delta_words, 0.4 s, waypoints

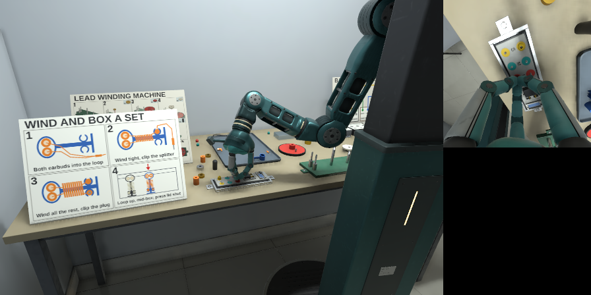R 58 425 747, 0 100 0, 57 0 82, 0, tips 0 -7 153, 6 4 153, -6 4 152. Base. Camera 468, 0 40 92, 100 -1 0

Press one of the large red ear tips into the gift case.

R left 1 up 14 tipaway 0 open 5t500514492i483490488m516490489 B500500500
